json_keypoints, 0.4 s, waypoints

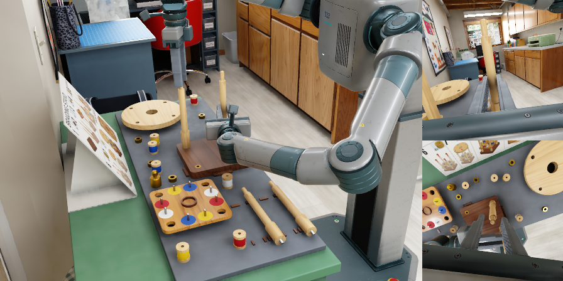R 629 -39 268, 0 0 -100, -49 -87 0, 39. L 498 -38 148, -25 -97 -1, -97 25 0, 19. Base. Camera 917 1204 749, -25 -84 -48, -95 31 -5
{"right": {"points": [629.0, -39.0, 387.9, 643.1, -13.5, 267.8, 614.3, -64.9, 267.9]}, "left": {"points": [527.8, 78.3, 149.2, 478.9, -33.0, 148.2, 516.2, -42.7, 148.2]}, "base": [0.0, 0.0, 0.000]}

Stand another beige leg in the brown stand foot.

{"right": {"points": [598.8, -38.7, 418.3, 584.3, -13.1, 298.3, 613.1, -64.3, 298.3]}, "left": {"points": [527.8, 78.6, 149.5, 488.0, -35.1, 148.4, 507.3, -40.1, 148.4]}, "base": [0.0, 0.1, 0.000]}
